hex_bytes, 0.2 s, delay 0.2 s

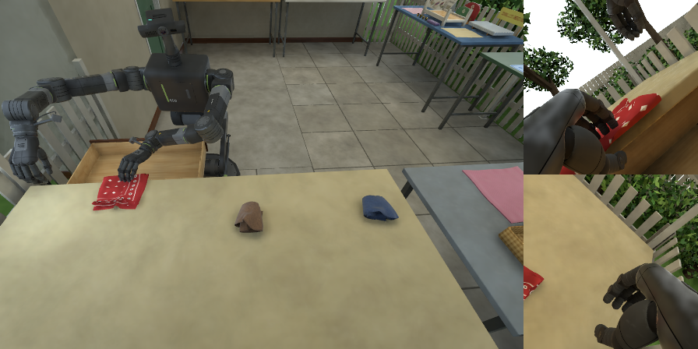R -746 636 590, 2 100 -8, 18 -9 -98, 30, tips 15 25 125, 21 69 126, 4 69 125, -12 70 122, -28 72 109. L -564 779 711, -21 67 -71, 19 74 64, 30, tips 15 -24 125, 21 -68 125, 4 -69 125, -12 -65 122, -28 -70 109. Base. Camera 902, 1 72 69, 100 -2 0

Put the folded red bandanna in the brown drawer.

800800800800800800B0580080080080080080080080080080080080080080080080D7D97E67E6800801DA78017DB8008008288008008288008008317FF7FF830800800800800
